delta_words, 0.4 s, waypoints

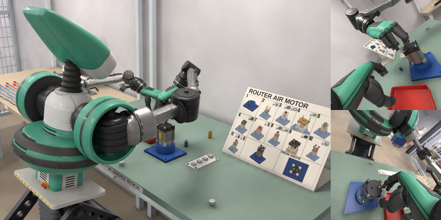R 9 567 1469, 1 100 -1, -98 0 -18, 29, tips 15 25 125, 24 69 126, 6 69 125, -10 41 66, -21 39 60. L -22 601 1601, 32 94 -13, -86 34 38, 68, tips 15 -5 125, 24 -88 125, 6 -88 125, -10 -40 66, -22 -39 60. Base. Camera 722, 0 34 94, 100 -1 0

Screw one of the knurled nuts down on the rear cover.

R down 2 tipaway 0 close 12t500506500i500494500m500495500l499500500 L right 0 open 1t500501500i500500500m500500500r500500500l500500500 B500500500
